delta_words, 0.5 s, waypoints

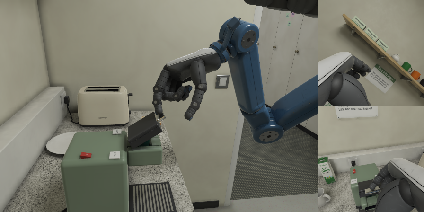R 45 218 554, -22 82 -53, -92 0 39, 38, tips 22 25 177, 21 108 178, 9 62 106, -14 57 93, -30 55 85. L 140 -60 282, -58 6 82, 80 27 54, 136, tips 21 15 175, 30 -148 177, 6 -149 178, -18 -150 173, -40 -147 146. Camera 538, 1 35 94, 100 -2 0

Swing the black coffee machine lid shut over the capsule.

R right 23 down 46 away 2 tipright 1 close 1t500500500i500498499m500500499r500500499l500500500 L right 0 tipaway 0
